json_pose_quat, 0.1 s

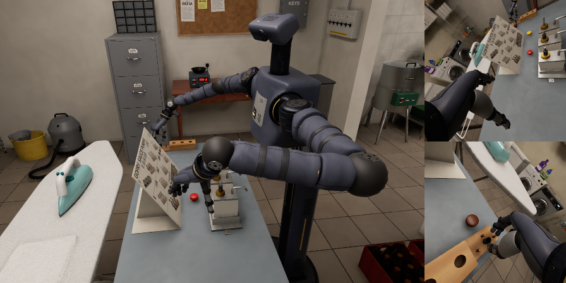R 547 -513 62, 0 0 -100, 90 43 0, 25, tips 15 27 124, 24 67 125, 6 67 125, -10 40 66, -21 39 60. L 419 380 312, 0 0 -100, -57 82 0, 96, tips 15 12 123, 21 -106 124, 4 -106 125, -13 -107 122, -28 -104 102. Base. Camera 465 991 807, -14 -88 -46, -99 16 -2
{"right": {"position": [0.547, -0.513, 0.062], "rotation": [0.000, -0.535, -0.845, -0.001], "gripper": 0.025, "thumb": [0.015, 0.027, 0.124], "index": [0.024, 0.067, 0.125], "middle": [0.006, 0.067, 0.125], "ring": [-0.010, 0.040, 0.066], "little": [-0.021, 0.039, 0.060]}, "left": {"position": [0.419, 0.380, 0.312], "rotation": [0.001, 0.300, -0.954, 0.000], "gripper": 0.096, "thumb": [0.015, 0.012, 0.123], "index": [0.021, -0.106, 0.124], "middle": [0.004, -0.106, 0.125], "ring": [-0.013, -0.107, 0.122], "little": [-0.028, -0.104, 0.102]}, "base": [0.000, 0.000, 0.000]}

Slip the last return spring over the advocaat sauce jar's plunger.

{"right": {"position": [0.547, -0.512, 0.058], "rotation": [0.000, -0.534, -0.845, 0.000]}, "left": {"position": [0.419, 0.381, 0.312]}}
